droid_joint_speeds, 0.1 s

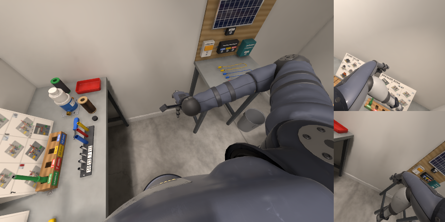R joints 74 56 -114 128 11 -76 110, 461 -223 1051, 15 0 -99, 96 -24 15, 96, tips 15 -12 123, 21 106 124, 4 106 125, -13 107 122, -28 105 102. L joints -1 139 22 138 -97 102 14, 398 404 1463, 74 40 -54, 48 -88 0, 96, tips 15 12 123, 21 -106 124, 4 -106 125, -13 -107 122, -28 -104 102. Torso joints 916. Base. Head -22 57. Camera 115 -26 1614, 50 -21 -84, -38 -92 0

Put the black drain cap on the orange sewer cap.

[0.00, 0.00, 0.00, 0.00, 0.00, 0.00, 0.00, 0.00, 0.000, 0.000, 0.000, 0.000, 0.000, 0.000, 0.000, 0.000, 0.000, 0.000, 0.000, 0.000, 0.000, 0.000, 0.000, 0.00, 0.00, 0.00, 0.00, 0.00, 0.00, 0.00, 0.00, 0.000, 0.000, 0.000, 0.000, 0.000, 0.000, 0.000, 0.000, 0.000, 0.000, 0.000, 0.000, 0.000, 0.000, 0.000, 0.000, 0.041, 0.000, 0.00, 0.00, 0.00]
